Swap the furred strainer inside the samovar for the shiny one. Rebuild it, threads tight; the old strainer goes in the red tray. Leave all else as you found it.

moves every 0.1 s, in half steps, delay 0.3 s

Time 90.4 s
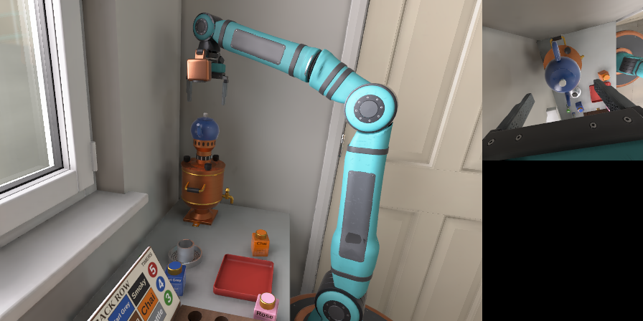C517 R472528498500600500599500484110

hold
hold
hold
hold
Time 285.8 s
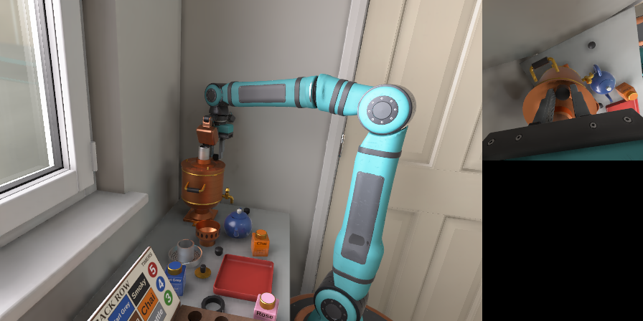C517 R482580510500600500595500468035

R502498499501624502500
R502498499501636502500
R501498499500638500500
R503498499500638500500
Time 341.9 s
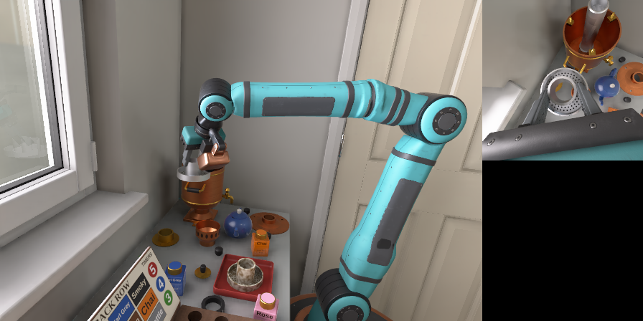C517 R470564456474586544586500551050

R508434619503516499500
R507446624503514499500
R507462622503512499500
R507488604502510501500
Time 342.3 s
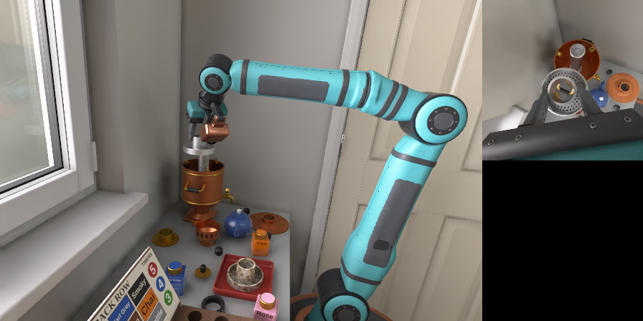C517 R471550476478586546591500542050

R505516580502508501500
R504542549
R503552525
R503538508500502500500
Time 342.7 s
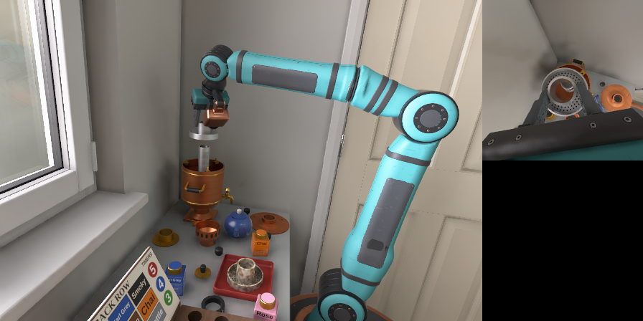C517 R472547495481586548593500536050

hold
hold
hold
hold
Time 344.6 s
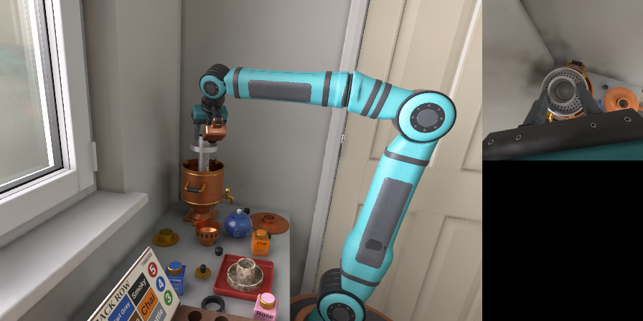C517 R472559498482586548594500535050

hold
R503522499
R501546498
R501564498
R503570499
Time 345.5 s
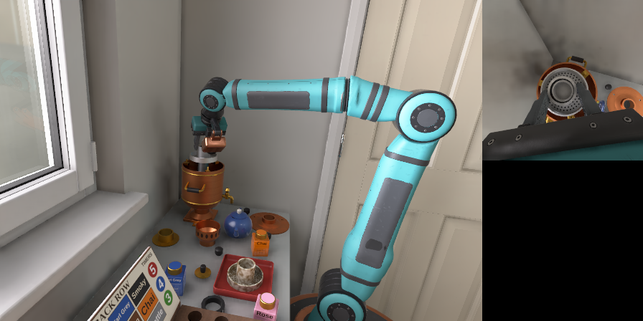C517 R472572498482586548594500535050

R503568499
R503564499
R503550499
R501536498
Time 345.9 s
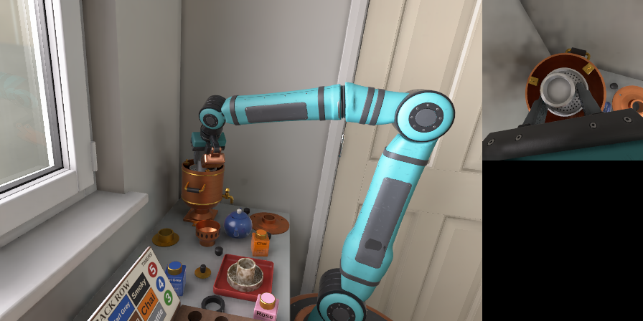C517 R472585498482586548594500535050

R501518498
hold
hold
R503500499500500500513
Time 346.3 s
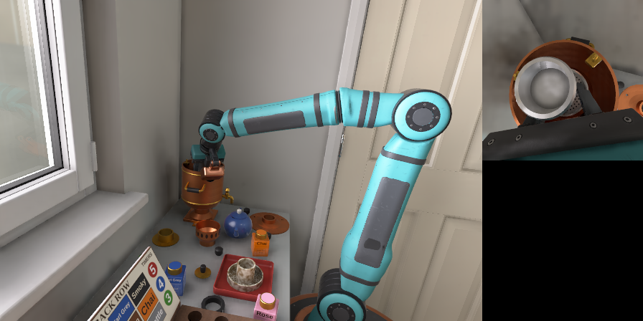C517 R472594498482586548594500535050

hold
hold
hold
R502492501
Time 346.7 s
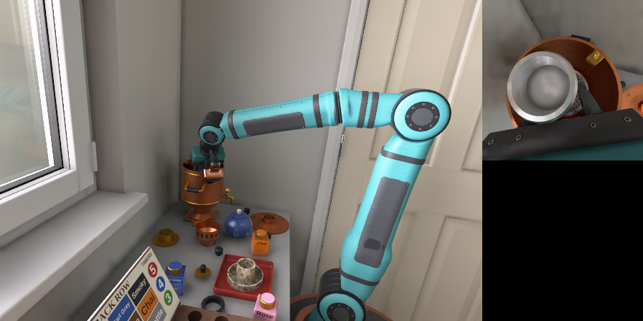C517 R472594498482586548594500535062

R503468499
R503440499
R501410496
R503392497
R503382497
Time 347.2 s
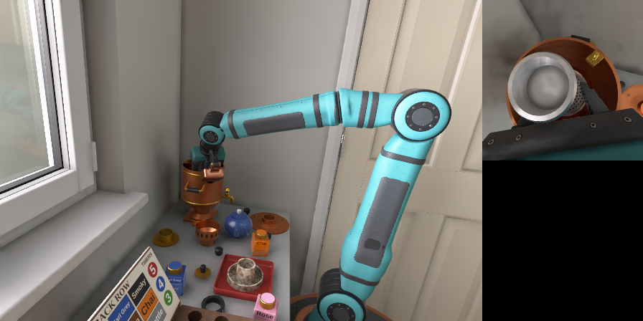C517 R472592498482586548594500535063

R502382494
R500394489498500499500
R493410480496502499500
R477442459493502497500
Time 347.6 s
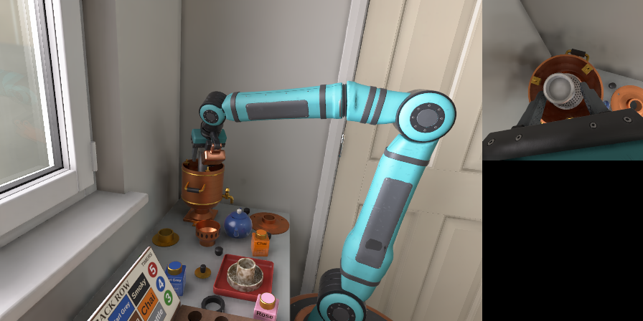C517 R472571497482586548594500535063

R460476436491504497500
R446510416487504495500
R437534403481506493500
R438552400477506492500
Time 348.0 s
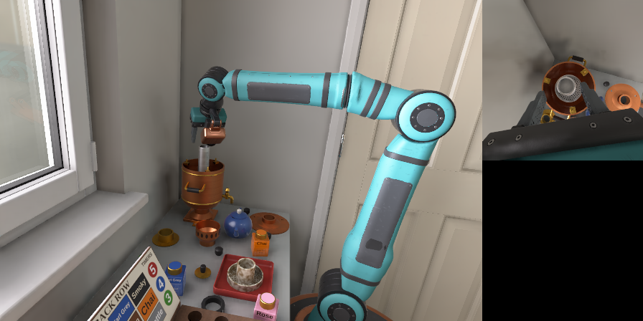C517 R469559491484588545594500534063

R439566401475506492500
R447584411473508493500
R456598421473508493500
R466612435471508493500
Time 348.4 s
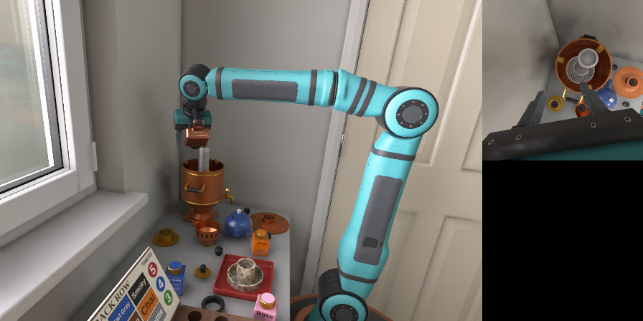C517 R459566476489592536595500531063

R474618447471508493500
R480624459473508494500
R486626467475508493500
R492628475477506494500
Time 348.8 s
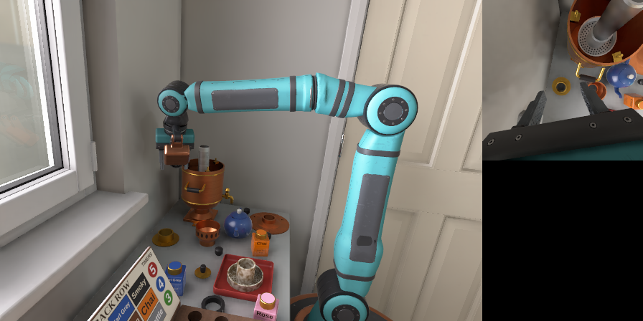C517 R451583463494597522596500526063

R494626482478506497500
R498616489482504498500
R501598494488504499500
R503562497492502498500
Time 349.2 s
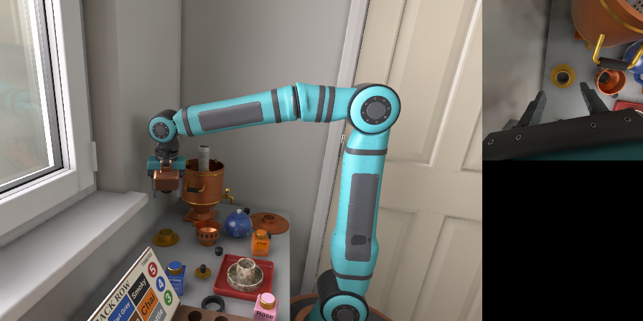C517 R448606457499600507598499522063

hold
hold
hold
R502498500
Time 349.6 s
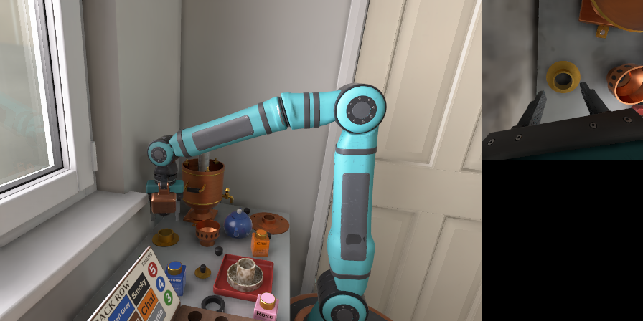C517 R448622456500600500598500520063

hold
R502508500
R504526501
R504542503
R504548503
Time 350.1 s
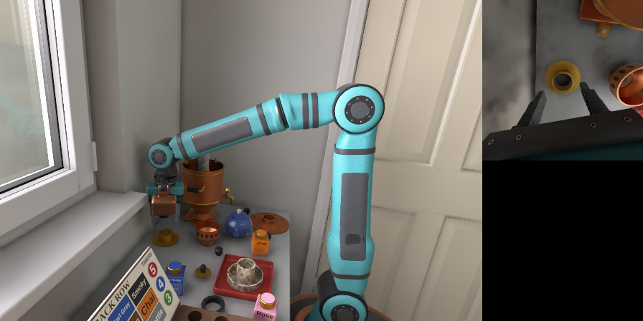C517 R448622456500600500598500520063

R502544500
R502534498
R502522500
R504510501
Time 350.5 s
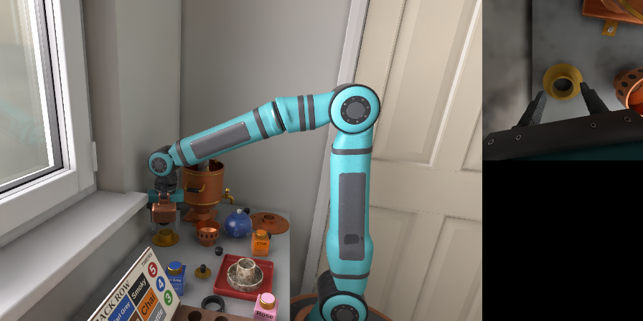C517 R448630456500600500598500520063

hold
hold
R502498500500500500460
R502498500500500500460
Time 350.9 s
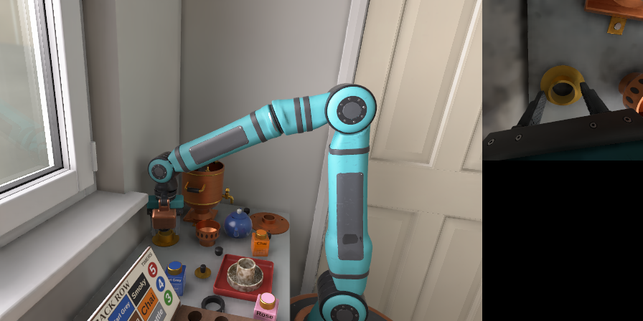C517 R448633456500600500598500520063

R502498500500500500460
R502498500500500500490
R502498500500500500490
R502498500500500500490
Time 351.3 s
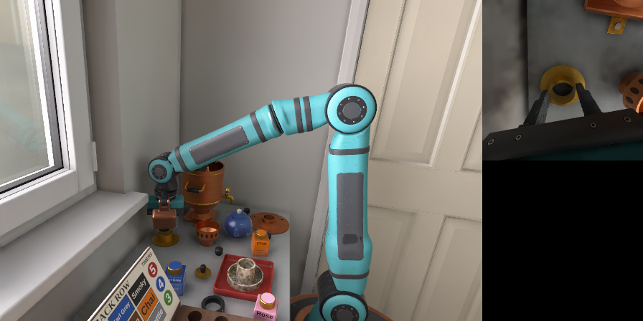C517 R448633456500600500598500520049

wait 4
R502476500
R502450500
R502412500
R502384500500502502500
R502368500500504500500
R502362500500506500500
R502360500500508500500
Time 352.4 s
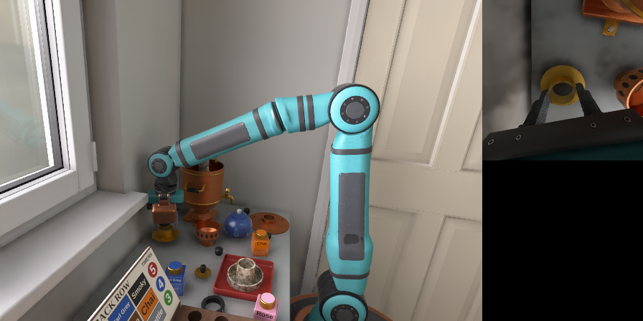C517 R448624456500600500598500520049

R504360503500508500500
R507360507500508500500
R512362516500506500500
R520368529500508500500
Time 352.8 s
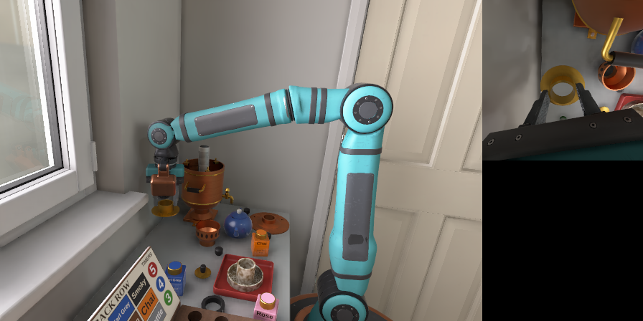C517 R448601456500600500599500516049

R528376544500508500500
R540392566502508500500
R551408584502508500500
R558424598502508500500
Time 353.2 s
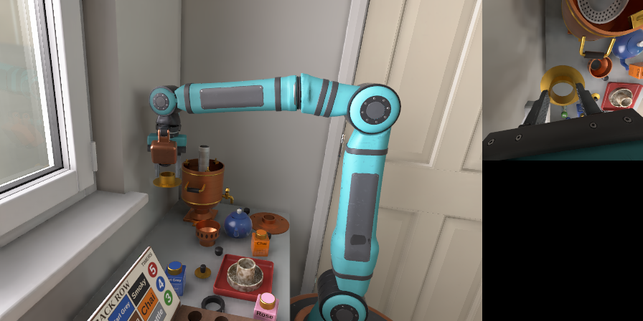C517 R450577460500600500599500512049

R563436604500508500500
R564444609500506500500
R565454611500506500500
R560472602
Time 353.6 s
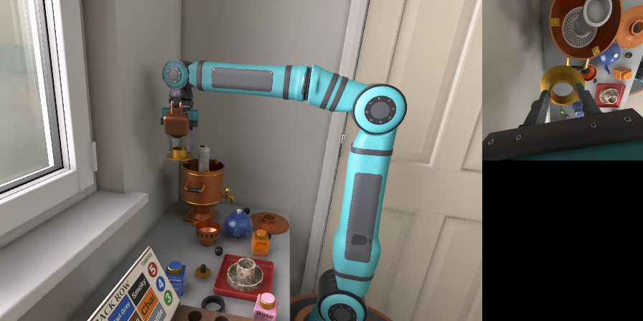C517 R458562474500600500600500507049

R552492587502504498500
R536520556
R521538529
R508534510
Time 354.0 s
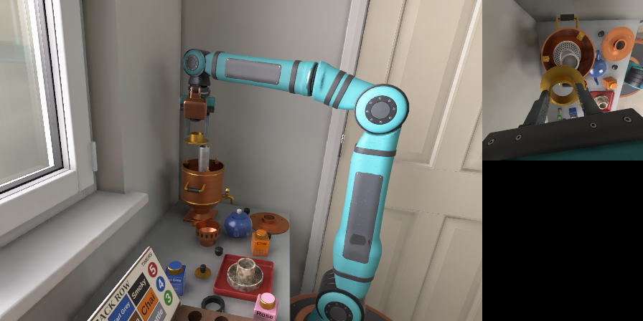C517 R469555493499600499600501504049

hold
hold
hold
hold
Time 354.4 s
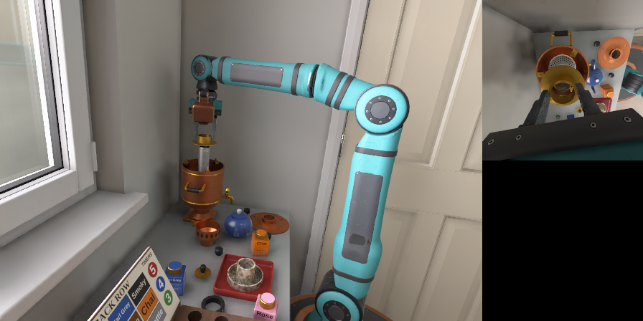C517 R472560498500600500600500503049

R502498498
R502500498
R502504498
R502506500
R502508500
R502508500
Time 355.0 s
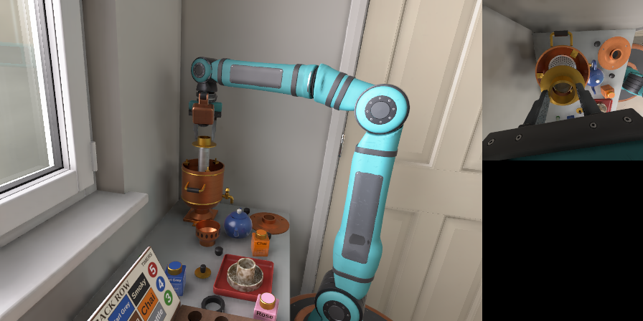C517 R472561498500600500600500503049

R502510498
R502510498
R502510498
R502508498
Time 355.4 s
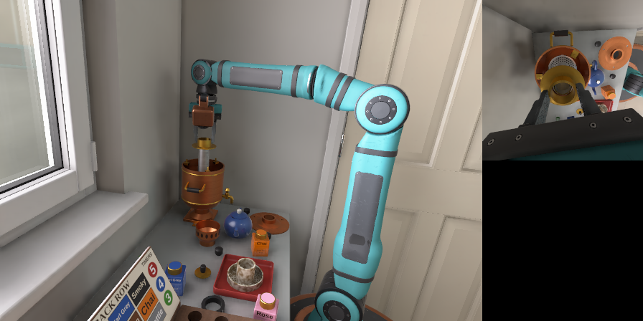C517 R472563498500600500600500503049

R502508500
R502508500
R502508500
hold
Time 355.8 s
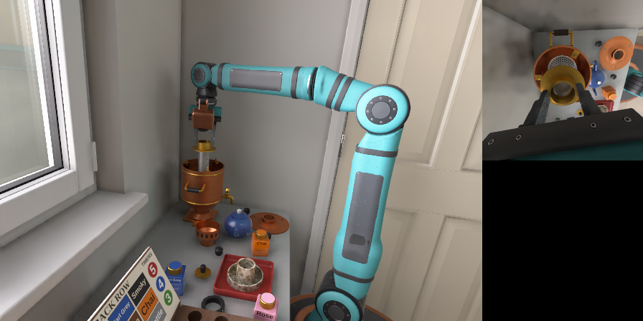C517 R472565498500600500600500503049

hold
hold
R502520498
R502546498
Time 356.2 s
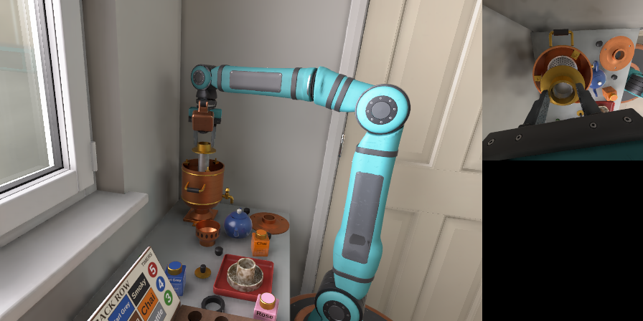C517 R472566498500600500600500503049

R502566498
R502572500
R502570500
R502566500
R502552498
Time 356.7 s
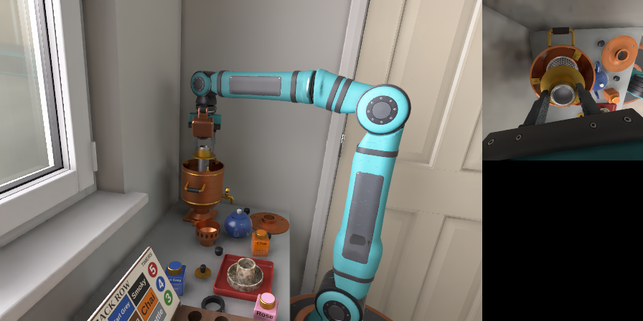C517 R472574498501600500600499503049

R502536498
R502520498
hold
R502500500
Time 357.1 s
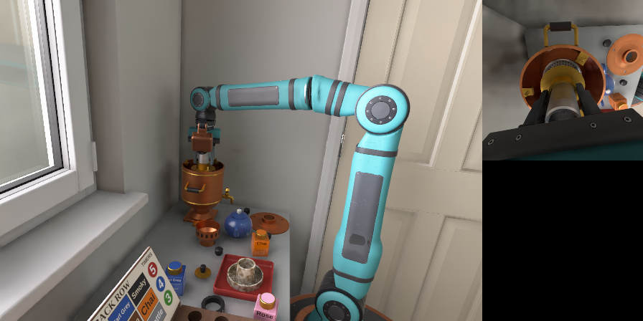C517 R472586498501600500600499503049

hold
hold
R502498500
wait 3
R502498498500500500515
hold
hold
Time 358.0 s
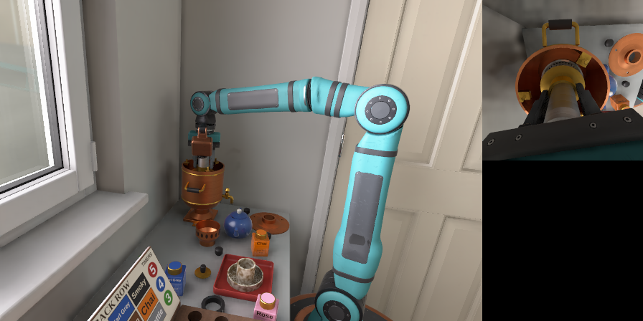C517 R472587498500600500600500503049

hold
R502488500
R502462500
R502432500
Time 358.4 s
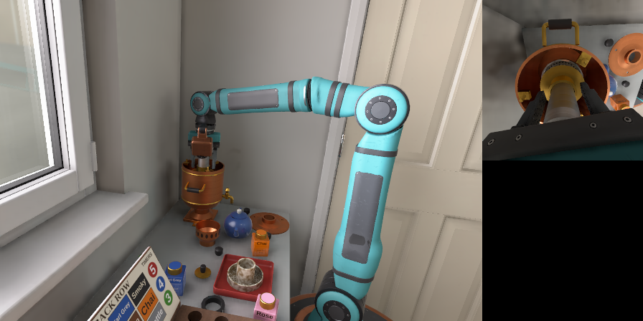C517 R472587498501600500600499503064

R502404500
R502392498
R506386498
R516398499500502500500
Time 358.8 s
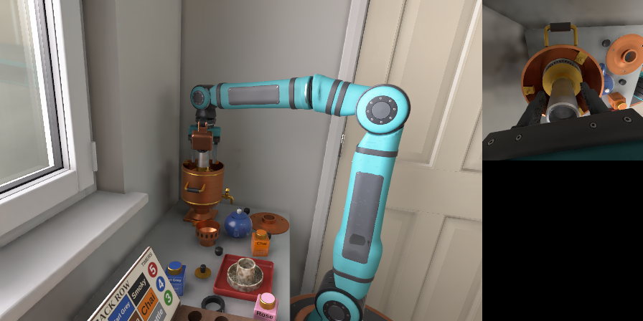C517 R472578498500600500600500503064

R534422497
R558458496500504500500
R584496494500504500500
R604526494500506500500
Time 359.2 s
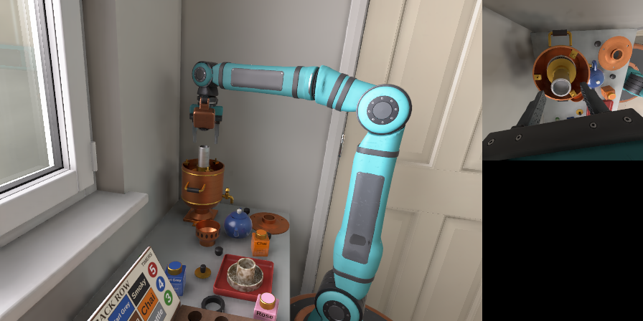C517 R474560498500600500600500503064

R612548493500506500500
R614562495500506500500
R610570493500508500500
R608576493500508500506
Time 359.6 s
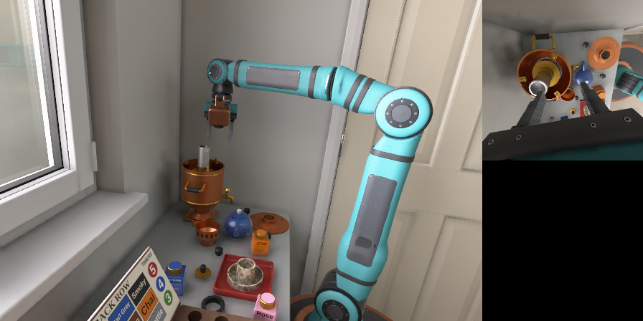C517 R490563497500600500600500500064

R604578493502508500500
R602582492502508500500
R598584493500508500500
R596588492500508498500
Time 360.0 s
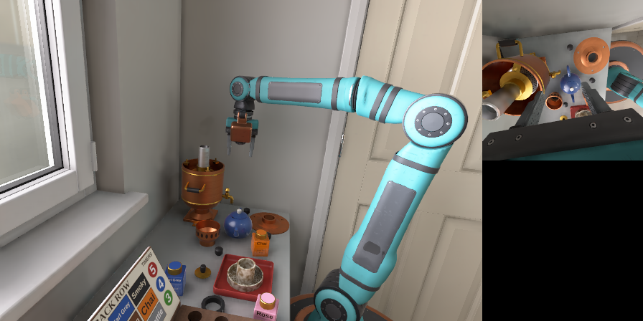C517 R511578496500600500600500494070

R590594493500508498500
R584598495502508498500
R574604495500506500500
R560606495500504500500
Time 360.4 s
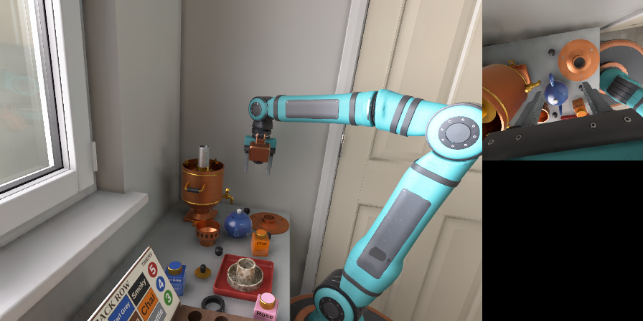C517 R525592495500600500600500490070

R542600497500504500500
R526582497
R512550498
hold
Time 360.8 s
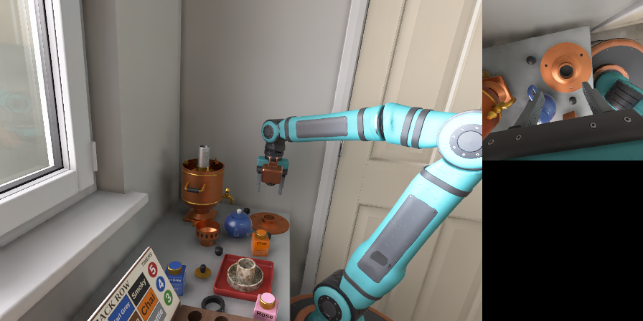C517 R537612495500600500599500487070

hold
hold
R502524500
R500552500
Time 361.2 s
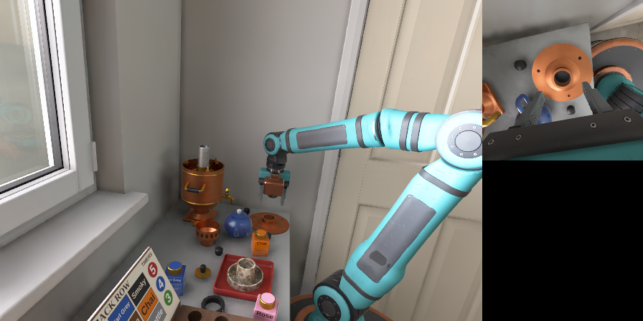C517 R538617495500600500599500486070

R500574500
R500578500
R502566500
R502548500
R502524500
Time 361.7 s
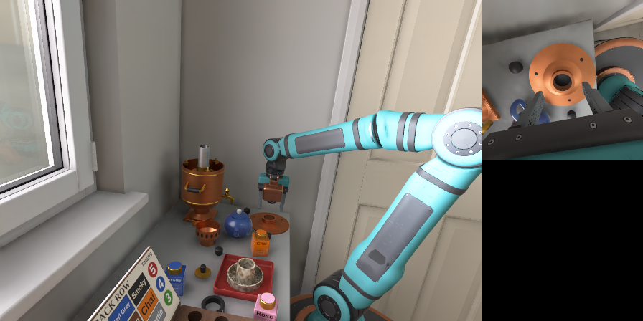C517 R538626495500600500599500486070

hold
hold
R502498498500500500460
R500500498500500500460
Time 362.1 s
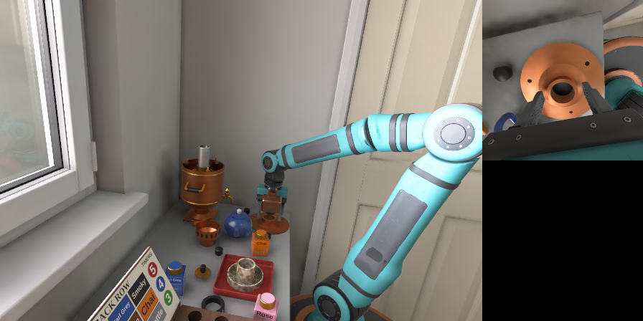C517 R538634495500600500599500486070

R500500500500500500460
hold
hold
R502498498500500500460
R502498498500500500490
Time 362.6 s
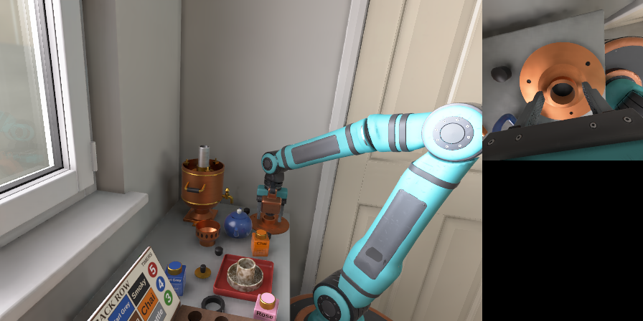C517 R538634495500600500599500486054

R502498498500500500490
R502498498500500500490
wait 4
R502476500
R500450500
R498414500502496500500
R494386499502494500500
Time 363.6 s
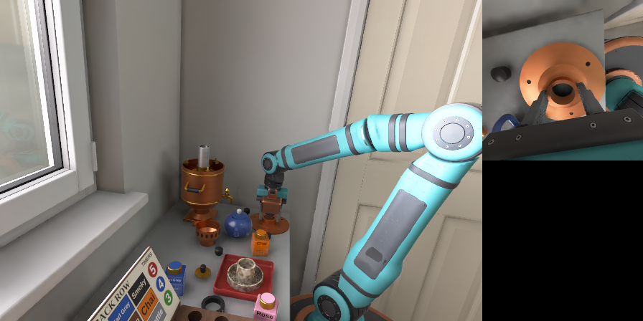C517 R538634495500600500599500486054

R490370499500490500500
R482364500500488500500
R474364501500486500500
R464366501500486500500
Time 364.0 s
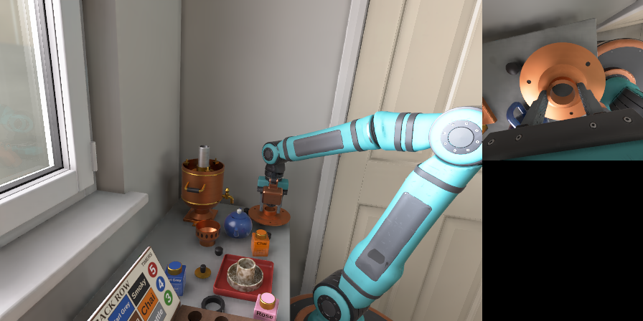C517 R537620495500600500599500489054

R454370501500486502500
R444376502500484502500
R434380503500484500500
R426386504500484500500
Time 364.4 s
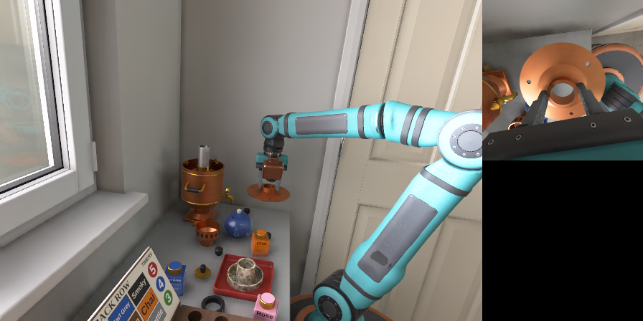C517 R532597495500600500600500497054

R416394504500484500500
R408402503500482502500
R397410504500482502500
R391418505500484500500
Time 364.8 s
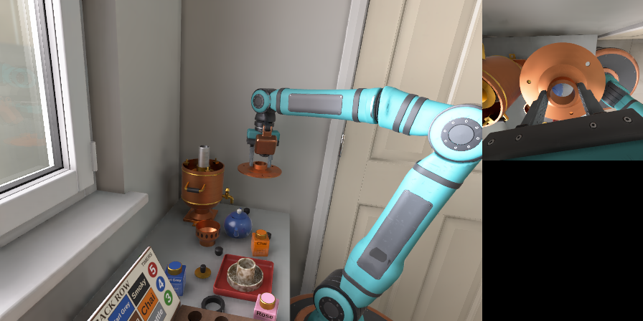C517 R518574496501600500600499508054

R386428505500486500500
R382438504500486500500
R379448505500486502500
R379462504500488502500
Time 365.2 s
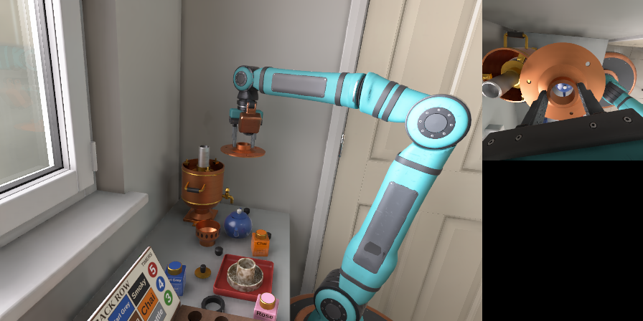C517 R502561497501600500599499517054

R395488503500490502500
R419516503500492502500
R452538500
R479548501
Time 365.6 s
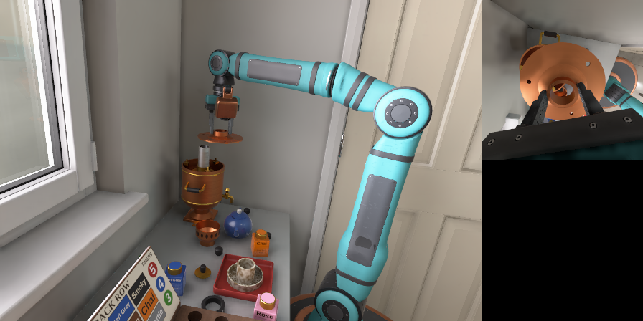C517 R481553498500600500597500524054

R496536499500498500500
hold
R502502499
hold
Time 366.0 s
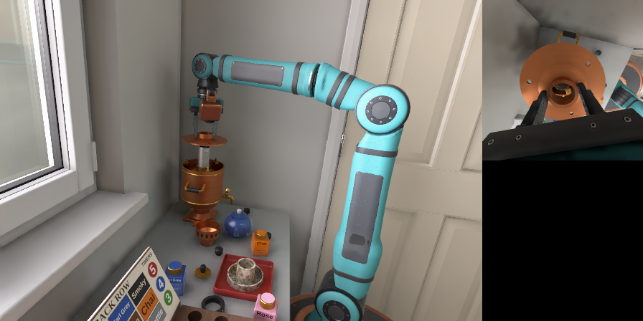C517 R472560498500600500596500527054

hold
hold
R500498500
R500500500500502500500
R500504500
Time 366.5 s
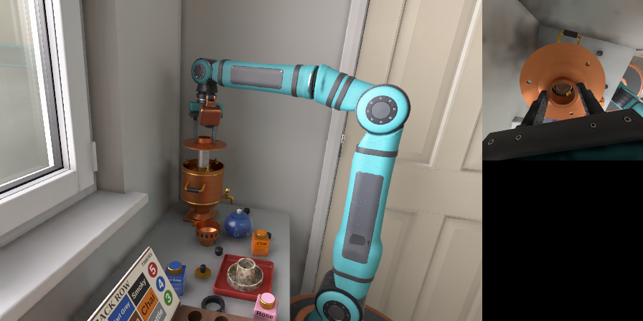C517 R472561498500600500596500528054

R502506499
R502508499
R502508499
R502510499
R502510499
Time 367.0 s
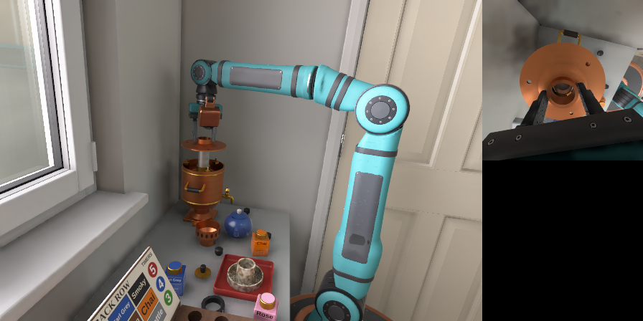C517 R472563498500600500596500527054

R502510499
R502508499
R502510501
R502510501
